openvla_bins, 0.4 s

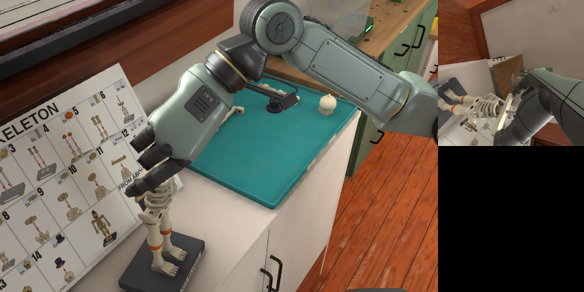R -99 26 657, -60 43 67, -36 61 -71, 64, tips 19 -1 149, 20 110 151, 8 54 76, -14 51 68. Camera 694, 0 -78 -63

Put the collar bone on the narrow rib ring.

129 127 127 128 128 128 145 128 121 127 128 135 127 128 128 128 128 128 128
